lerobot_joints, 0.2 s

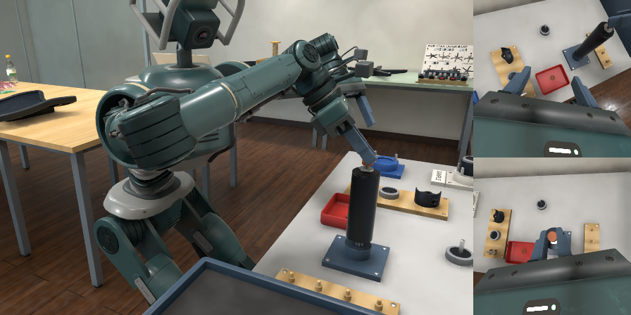R joints 107 42 -82 115 -106 82 60, 504 -112 1003, 62 14 -77, 25 -97 2, 18. L joints 88 44 -58 126 -102 87 44, 437 91 1003, 53 -37 -76, -57 -82 0, 80. Torso joints 251. Base. Camera 610 -804 1245, -45 82 -35, 88 47 -1
{"right_j1.pos": 106.6, "right_j2.pos": 41.7, "right_j3.pos": -82.5, "right_j4.pos": 114.7, "right_j5.pos": -105.8, "right_j6.pos": 82.3, "right_j7.pos": 59.9, "right_grip.pos": 16, "left_j1.pos": 87.8, "left_j2.pos": 44.3, "left_j3.pos": -57.9, "left_j4.pos": 125.6, "left_j5.pos": -102.0, "left_j6.pos": 87.2, "left_j7.pos": 44.0, "left_grip.pos": 73, "t1.pos": 250.7, "forward.pos": 0.0, "left.pos": 0.0, "turn_left.pos": 0.0}

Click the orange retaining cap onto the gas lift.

{"right_j1.pos": 105.7, "right_j2.pos": 41.8, "right_j3.pos": -83.0, "right_j4.pos": 115.2, "right_j5.pos": -106.6, "right_j6.pos": 82.0, "right_j7.pos": 60.3, "right_grip.pos": 0, "left_j1.pos": 87.8, "left_j2.pos": 44.3, "left_j3.pos": -57.9, "left_j4.pos": 125.5, "left_j5.pos": -102.0, "left_j6.pos": 87.2, "left_j7.pos": 43.9, "left_grip.pos": 73, "t1.pos": 250.7, "forward.pos": -0.2, "left.pos": 0.0, "turn_left.pos": 0.0}
